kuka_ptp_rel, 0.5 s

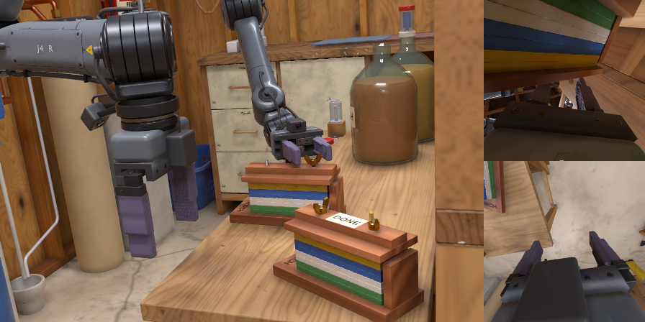R joints -39 -1 6 131 57 -94 -62, 171 -340 872, 0 0 -100, 0 -100 0, 94. L joints -15 39 -56 89 8 42 14, 240 65 846, 53 -85 2, 85 53 -2, 46. Torso joints 617. Base. Camera 495 -854 1111, -38 89 -27, 93 36 -10

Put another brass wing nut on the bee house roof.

R: PTP_REL {A1 0.10, A2 0.10, A3 -0.01, A4 -0.03, A5 -0.03, A6 -0.07, A7 0.10}
L: PTP_REL {A1 5.93, A2 10.81, A3 -1.99, A4 16.66, A5 -10.21, A6 -18.99, A7 1.08}
